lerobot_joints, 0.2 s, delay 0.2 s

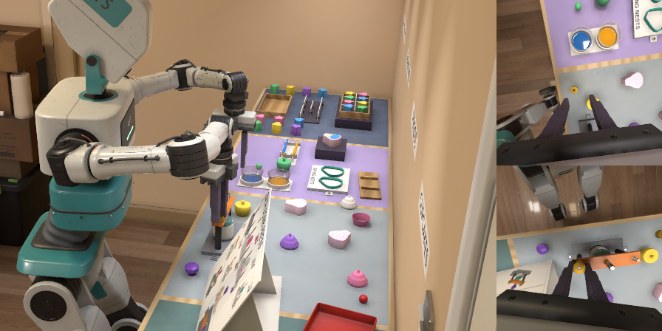R joints 104 21 -101 107 -79 81 -72, 394 -43 120, 0 0 -100, 43 91 0, 27. L joints 87 56 -76 112 92 -101 -43, 420 253 148, 0 0 -100, 99 -16 0, 50. Torso joints 348. Base. Camera 475 -1741 1049, 0 91 -42, 100 2 4
{"right_j1.pos": 104.3, "right_j2.pos": 21.4, "right_j3.pos": -100.9, "right_j4.pos": 106.6, "right_j5.pos": -78.8, "right_j6.pos": 80.9, "right_j7.pos": -71.8, "right_grip.pos": 21, "left_j1.pos": 86.8, "left_j2.pos": 55.7, "left_j3.pos": -75.8, "left_j4.pos": 112.3, "left_j5.pos": 92.4, "left_j6.pos": -101.3, "left_j7.pos": -42.7, "left_grip.pos": 39, "t1.pos": 348.0, "forward.pos": 0.0, "left.pos": 0.0, "turn_left.pos": 0.0}

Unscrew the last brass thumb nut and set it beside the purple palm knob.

{"right_j1.pos": 102.1, "right_j2.pos": 21.8, "right_j3.pos": -98.5, "right_j4.pos": 106.7, "right_j5.pos": -80.2, "right_j6.pos": 82.9, "right_j7.pos": -117.4, "right_grip.pos": 33, "left_j1.pos": 86.8, "left_j2.pos": 55.8, "left_j3.pos": -75.9, "left_j4.pos": 112.4, "left_j5.pos": 92.4, "left_j6.pos": -101.3, "left_j7.pos": -42.6, "left_grip.pos": 39, "t1.pos": 348.6, "forward.pos": 0.0, "left.pos": -0.1, "turn_left.pos": 0.0}
